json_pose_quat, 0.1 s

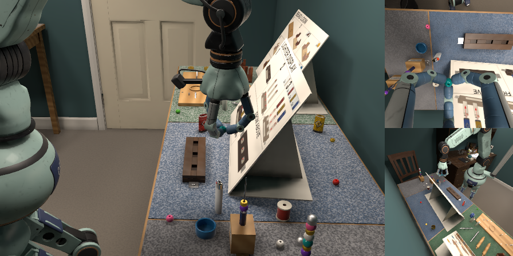R 402 -297 174, 0 1 -100, 77 63 1, 12, tips 0 -14 132, 12 7 132, -13 6 133. Base. Camera 112 -912 548, 30 83 -47, 94 -34 0
{"arm": {"position": [0.402, -0.297, 0.174], "rotation": [0.001, -0.429, -0.903, -0.004], "gripper": 0.012, "thumb": [0.000, -0.014, 0.132], "index": [0.012, 0.007, 0.132], "middle": [-0.013, 0.006, 0.133]}, "base": [0.000, 0.000, 0.000]}

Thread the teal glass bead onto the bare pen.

{"arm": {"position": [0.396, -0.347, 0.186], "rotation": [0.000, -0.429, -0.903, -0.001], "gripper": 0.000, "thumb": [0.000, -0.012, 0.131], "index": [0.008, 0.004, 0.130], "middle": [-0.009, 0.004, 0.131]}}
